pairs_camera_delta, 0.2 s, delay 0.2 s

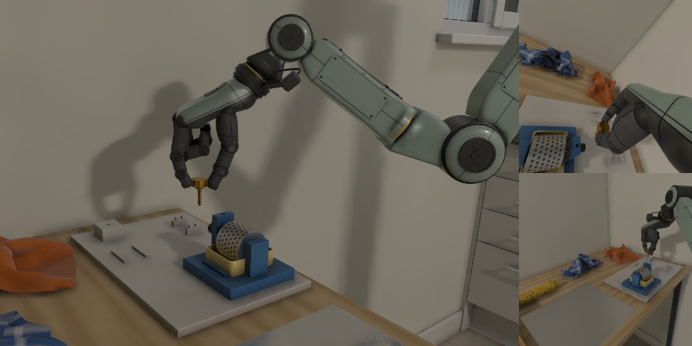R -96 8 825, -11 96 25, -98 -6 -18, 11, tips 19 35 149, 21 77 150, 8 54 76, -14 52 67. Camera 378, 5 -96 -26

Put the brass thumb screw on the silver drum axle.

position x=+39 y=+3 z=-17 rotation rx=-0.1 ry=+0.0 rz=-0.9 grip=-11 thumb thumb_x=+1 thumb_y=+11 thumb_z=-3 index index_x=+2 index_y=-12 index_z=-3 middle middle_x=+0 middle_y=+0 middle_z=+0 ring ring_x=+0 ring_y=+0 ring_z=+0
